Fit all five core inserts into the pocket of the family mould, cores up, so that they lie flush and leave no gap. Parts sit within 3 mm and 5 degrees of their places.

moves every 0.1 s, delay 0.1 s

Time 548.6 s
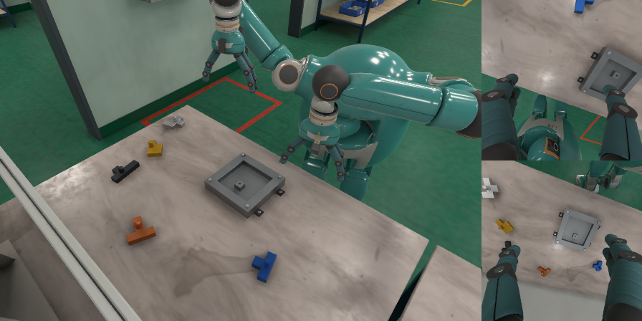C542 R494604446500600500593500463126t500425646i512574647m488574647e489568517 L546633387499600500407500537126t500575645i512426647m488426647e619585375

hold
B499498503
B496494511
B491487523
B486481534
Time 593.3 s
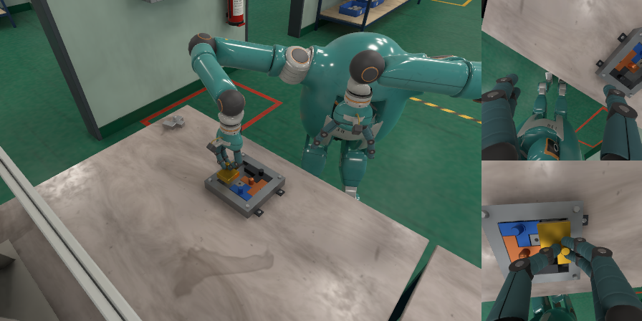C542 R493666425494600501426494567001t500491645i512507646m488510646e471601494 L571633404499600500402500520126t500575645i512426647m488426647e644585405

hold
hold
R500498500
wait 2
R501500500500501501500
R501502499501501502500
R501504499502501503500
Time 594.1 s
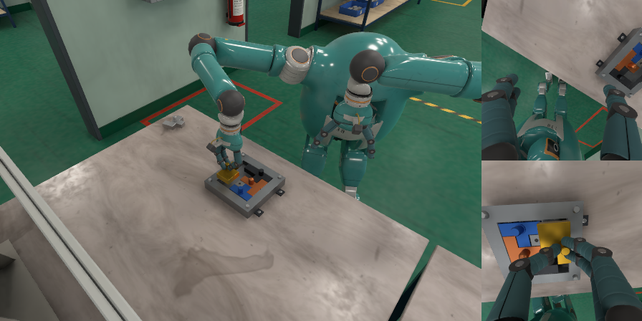C542 R493667425493600502427494568001t500491644i512507646m488510646e471601493 L571633404499600499402500520126t500575645i512426647m488426647e644585405

R501504499
R501504500
R500503500
R500504500
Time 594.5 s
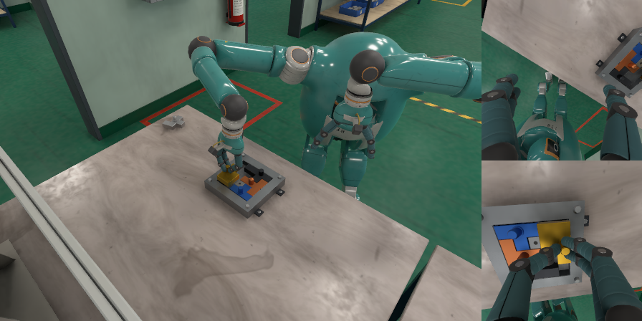C542 R493669424491600503427491568001t500491644i512507646m488510646e471602492 L571633404499600500402500520126t500575645i512426647m488426647e644585405

R500505500
R500507500
R500508500
R500507500
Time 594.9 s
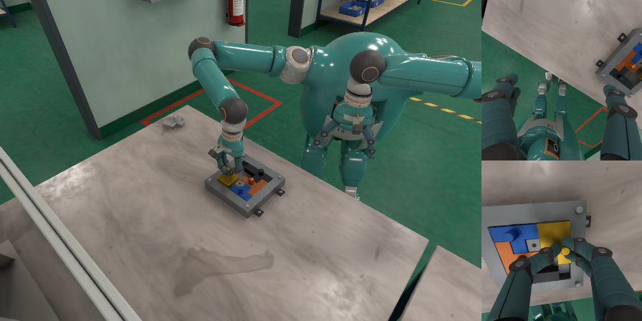C542 R493672424491600503427491568001t500491644i512507646m488510646e471603491 L571633404499600499402500520126t500575645i512426647m488426647e644585405

R500505500
hold
hold
hold
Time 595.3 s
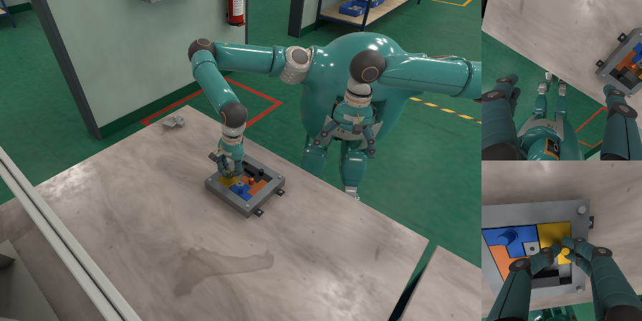C542 R493674424491600503427491568001t500491645i512507646m488510646e471604491 L571633404499600499402500520126t500575645i512426647m488426647e644585405

R500500500t500507497i500496499m500493498
R500499500t500501500i500499500m500499500
R500498500t500499500i500502500m500502500
R500497500t500497500i500503500m500503500
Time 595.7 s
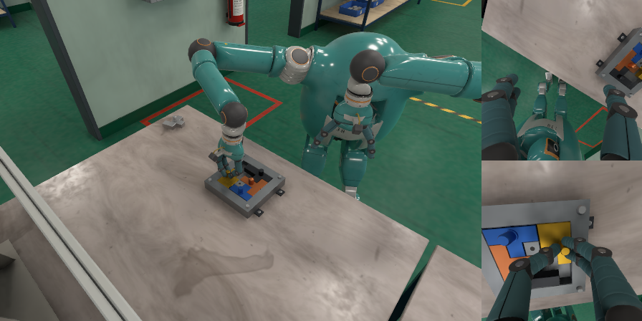C542 R493674424491600503427491568002t500490645i512508647m488511647e471604491 L571633404499600499402499520126t500575645i512426647m488426647e644585405

R500491500t500496499i500504499m500504499
R499485503t500492500i500510500m500507500
R492479512501503500500t500488500i500516499m500513499
R484476524501507500500t500490501i500512501m500509500
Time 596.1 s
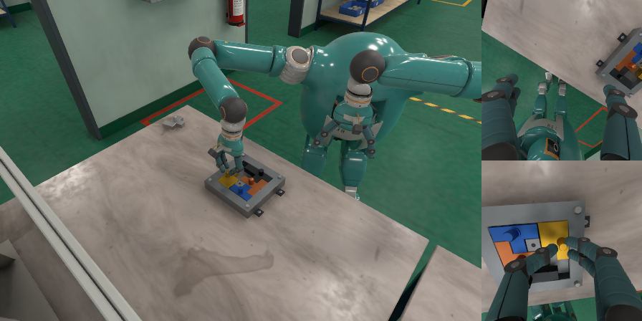C542 R492670425491600503428491568015t500484645i512515646m488518647e471603492 L571633404499600500402499520126t500575645i512426647m488426647e644585405

R475480538500512500500m500505500
R468487548500515499500t500497500
R465493552501515499500
R465497552501515499500t500499500e516481551
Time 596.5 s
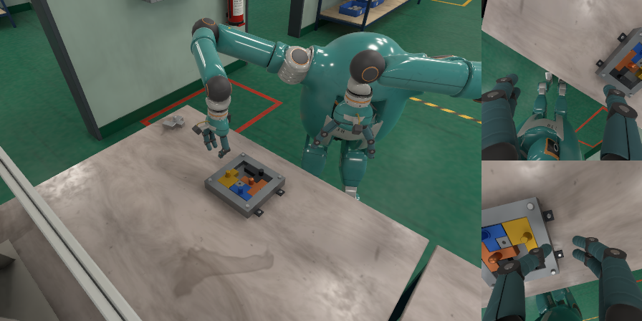C542 R479662445493600506443491582032t500475645i512525647m488525647e475591515 L571633405499600500402499520126t500575645i512426647m488426647e644585405

R465499552501516500500e519483547
R465500553500516500500e521484543
R465501553500515500500
R465502553500516499500
